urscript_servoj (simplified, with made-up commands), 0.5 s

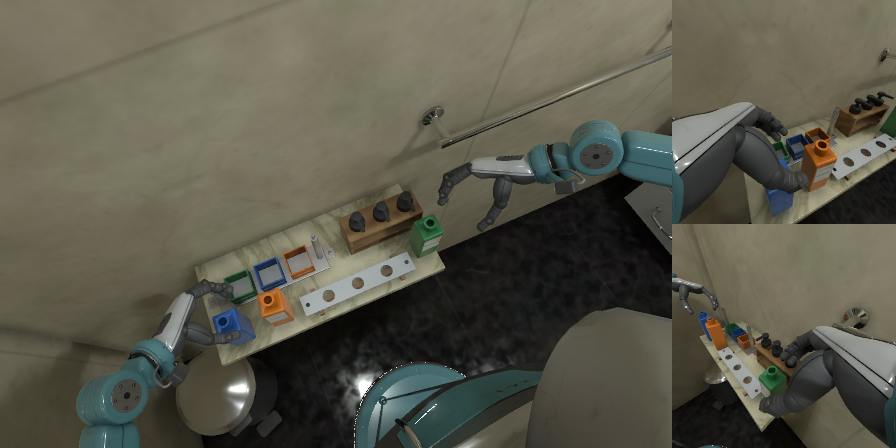R joints 32 70 -48 117 96 -36 16, 391 -189 185, -25 59 -77, 92 38 0, 67, tips 15 6 124, 21 87 126, 4 88 125. L joints 2 55 -6 108 86 -50 13, 425 269 155, -10 -63 -77, -99 15 0, 66, tips 15 -7 124, 21 -87 126, 4 -87 125. Torso joints 374. Base. Camera 192 111 859, 39 -11 -92, -44 -90 -7
right: servoj([0.5623, 1.2169, -0.8293, 2.0403, 1.6680, -0.6350, 0.2746])
right: rq_move(77)
right: set_thumb([0.015, 0.006, 0.124])
right: set_index([0.021, 0.087, 0.126])
right: set_middle([0.004, 0.088, 0.125])
left: servoj([0.0393, 0.9588, -0.1119, 1.8878, 1.4944, -0.8702, 0.2236])
left: rq_move(80)
left: set_thumb([0.015, -0.007, 0.124])
left: set_index([0.021, -0.087, 0.126])
left: set_middle([0.004, -0.087, 0.125])
set_torso([0.374])
set_base([0.000, 0.000, 0.0000])

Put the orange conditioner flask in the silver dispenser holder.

right: servoj([0.5615, 1.2169, -0.8288, 2.0398, 1.6699, -0.6343, 0.2730])
right: set_index([0.021, 0.088, 0.126])
left: servoj([0.0768, 0.9291, -0.1586, 1.8964, 1.4342, -0.8638, 0.2701])
left: set_thumb([0.015, -0.006, 0.124])
left: set_index([0.021, -0.088, 0.126])
